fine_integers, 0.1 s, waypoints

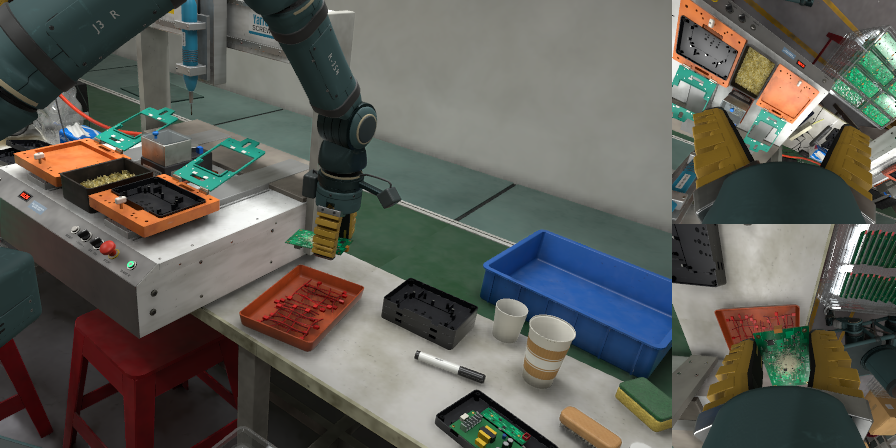R 445 -515 207, 0 2 -100, -99 14 0, 50. L 550 71 462, 0 0 -100, 0 100 0, 87. Camera -369 -688 649, 88 18 -44, 25 -97 9
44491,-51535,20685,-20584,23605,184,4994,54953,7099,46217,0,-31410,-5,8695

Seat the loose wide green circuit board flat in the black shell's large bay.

44989,-48948,22252,-20362,23844,249,4364,54974,7063,46210,1,-31416,2,8702
